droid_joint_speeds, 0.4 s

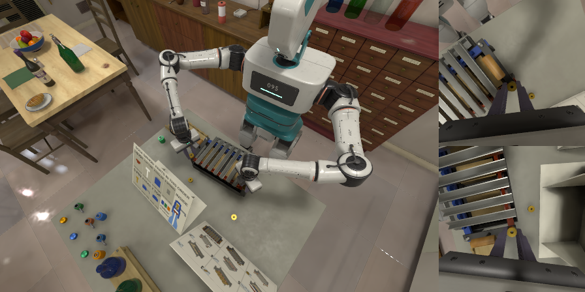R joints 101 43 -115 98 96 -72 159, 479 -231 136, 0 0 -100, 95 -30 0, 25. L joints 93 26 -103 95 -88 78 -137, 462 95 136, 0 0 -100, 43 90 0, 25. Torso joints 401. Base. Camera 731 186 986, -39 -33 -86, -59 81 -5

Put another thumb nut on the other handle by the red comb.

[-0.01, 0.01, 0.01, -0.01, 0.01, 0.01, 0.11, 1.00, -0.02, 0.00, 0.02, -0.01, -0.01, 0.02, -1.04, 1.00, -0.002, 0.000, 0.000, 0.000]
